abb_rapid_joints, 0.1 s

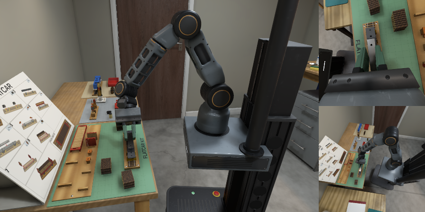R joints -8 23 121 58 59 44, 404 188 59, -17 70 -69, 97 23 -1, 19. Torso joints 462. Base. Camera 274 815 477, 3 -91 -42, -100 -4 1
MoveAbsJ [-8.4,22.6,121.4,57.5,58.9,43.7], vmax, fine, tool0;
g_MoveTo 18.8;
Set_torso [462.4];
Set_base [0.0,0.0,0.0];

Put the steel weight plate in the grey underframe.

MoveAbsJ [-8.6,23.1,121.7,57.7,58.0,42.8], vmax, fine, tool0;
g_MoveTo 9.7;
Set_base [0.1,0.0,0.0];
